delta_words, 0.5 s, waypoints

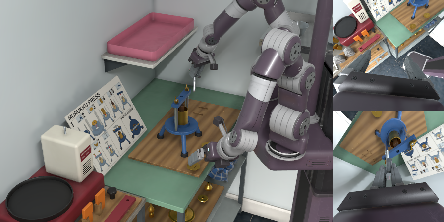R 118 905 1863, -25 91 33, -79 1 -61, 19. L 123 919 1258, -41 73 54, 91 27 33, 94. Base. Camera 1269, 0 50 86, 100 0 0

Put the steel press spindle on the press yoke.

R left 54 down 7 ccw 2 close 19 L left 2 away 1 B500500500
